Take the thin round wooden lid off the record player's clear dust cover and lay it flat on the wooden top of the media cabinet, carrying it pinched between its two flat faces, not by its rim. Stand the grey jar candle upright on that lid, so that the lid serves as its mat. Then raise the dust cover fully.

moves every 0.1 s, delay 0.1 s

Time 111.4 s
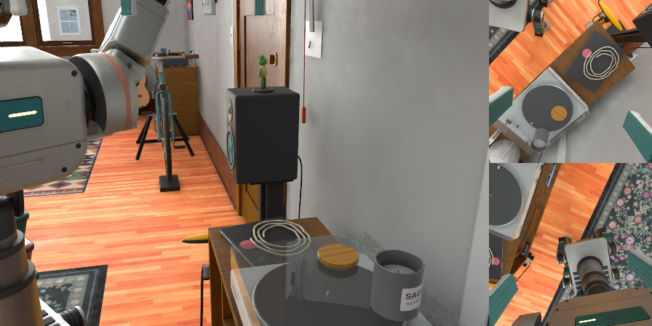C518 R444501409500600500433500426144e373471381 L495500501500600500567500574144e447474558

hold
R500501500 L500501500
Re500497496 L501501499e504499503
R500502499e499494494 Le507497507
Re499490491 L501501500e510494511
R501501500e499487489 Le512492514
Re499485488 Le513491515
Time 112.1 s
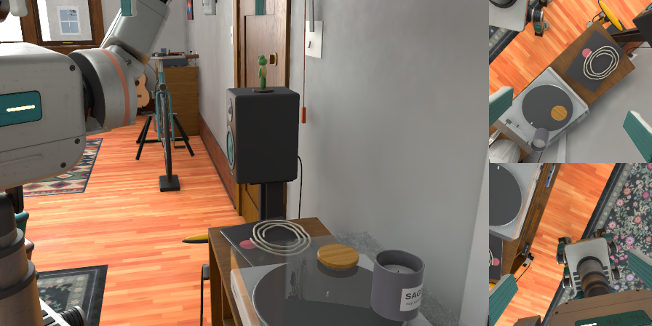C518 R444501408500600500432500426144e372470379 L495500501500600500567500574144e448473559

R501500500e499484488 L500501500e513491515
Re499485488 Le512492513
R500500500e499487490 L499500499e510493511
Re499490492 L500499500e507494508
R500499500
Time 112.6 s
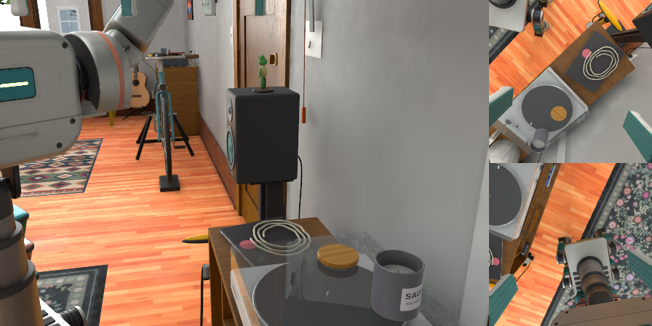C518 R444501409500600500433500426144e372464375 L495500501500600500567500574144e453470565

L500499500
hold
hold
hold
R501507502502500497500 L500507505500504499500
R503516503505501494460 L501517511500508498460
